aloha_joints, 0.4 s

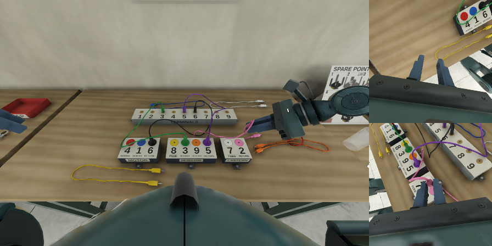R joints 97 87 -98 127 116 -50 -38, 384 -220 130, 27 67 -69, 93 -37 1, 14. L joints 129 100 -98 118 106 -102 -18, 323 419 211, 25 -22 -94, -66 -75 0, 30. Torso joints 353. Base. Head 0 46. Camera 110 0 432, 70 0 -72, 0 -100 0
[2.251, 1.752, -1.702, 2.062, 1.853, -1.783, -0.318, 0.27, 1.697, 1.516, -1.714, 2.219, 2.026, -0.864, -0.671, 0.12, 0.353, 0.000, 0.000, 0.000, 0.000, 0.798]

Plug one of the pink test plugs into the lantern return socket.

[2.251, 1.752, -1.702, 2.062, 1.853, -1.783, -0.318, 0.27, 1.640, 1.510, -1.744, 2.211, 1.995, -0.808, -0.713, 0.00, 0.353, 0.000, 0.000, 0.000, 0.002, 0.797]
